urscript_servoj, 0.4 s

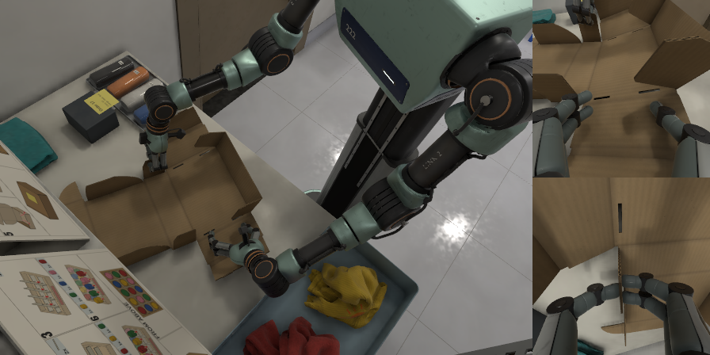R joints 18 3 62 9 -66 -94, 557 -237 58, 24 10 -97, -2 99 10, 0, tips 0 -8 128, 12 7 130, -12 7 130. L joints 9 0 55 59 -72 -26, 439 53 57, 6 -81 -59, -100 0 -10, 79, tips 0 49 145, 12 -48 146, -12 -48 146. Torso joints 920. Base. Camera 651 416 1080, -33 -40 -86, -88 45 12
servoj([0.3056, 0.0470, 1.0788, 0.1650, -1.1452, -1.6361]) # right
rq_move(255) # right
set_thumb([0.000, -0.008, 0.128]) # right
set_index([0.012, 0.007, 0.130]) # right
set_middle([-0.012, 0.007, 0.130]) # right
servoj([0.1657, 0.0085, 0.9561, 1.0227, -1.2625, -0.4592]) # left
rq_move(95) # left
set_thumb([0.000, 0.049, 0.145]) # left
set_index([0.012, -0.048, 0.146]) # left
set_middle([-0.012, -0.048, 0.146]) # left
set_torso([0.920])
set_base([0.000, 0.000, 0.0000])

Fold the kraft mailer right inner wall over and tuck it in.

servoj([0.3065, 0.0471, 1.0775, 0.1651, -1.1461, -1.6363]) # right
rq_move(254) # right
set_thumb([0.000, 0.002, 0.121]) # right
set_index([0.012, -0.002, 0.125]) # right
set_middle([-0.012, -0.002, 0.125]) # right
servoj([0.2287, 0.0022, 0.7410, 1.0624, -1.1801, -0.5957]) # left
rq_move(94) # left
set_base([0.000, 0.000, -0.0006])
